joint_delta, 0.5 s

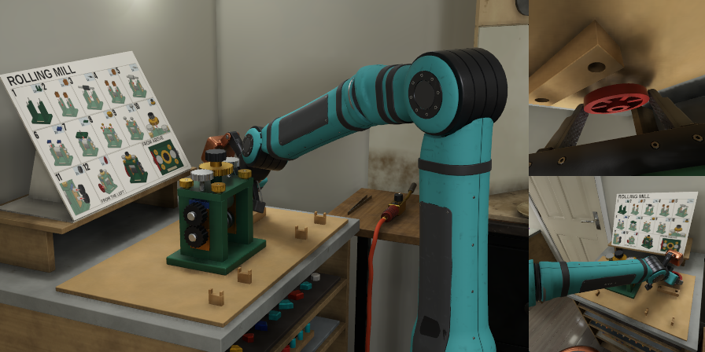R joints 38 -3 118 16 21 -21, 618 -410 36, 61 -35 -71, 50 87 0, 89. Camera -54 1172 576, 33 -91 -27, -94 -34 0

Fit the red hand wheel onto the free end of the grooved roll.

R552553330575957519490
